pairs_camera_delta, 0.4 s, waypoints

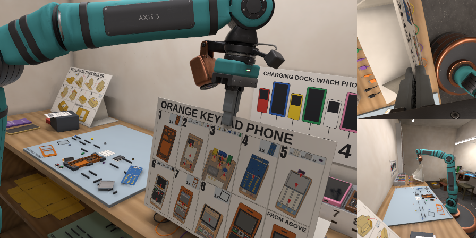R 107 1 615, -14 97 18, -64 5 -77, 3. Base. Camera 496, 5 -96 -28

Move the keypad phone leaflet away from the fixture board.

position x=+9 y=+30 z=-2 rotation rx=-0.2 ry=+0.0 rz=+0.0 grip=-3 | base forward=+0 left=+0 turn_left=+0.0
